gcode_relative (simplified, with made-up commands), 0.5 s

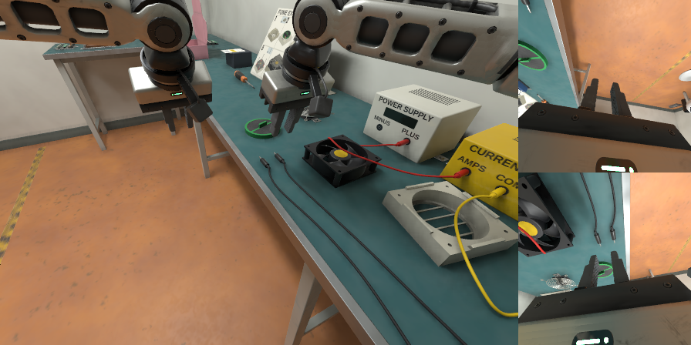R 537 3 104, 31 19 -93, -52 85 0, 24. L 508 203 120, 43 26 -87, -51 86 0, 24. Base. Head 6 39. Camera 125 9 318, 77 8 -63, 10 -99 0

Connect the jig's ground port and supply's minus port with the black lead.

T1 G91 G1 X13.9 Y-1.4 Z-11.7 A0.0 B-0.2 C-0.2 S23.6
T2 G91 G1 X-0.2 Y0.0 Z-0.5
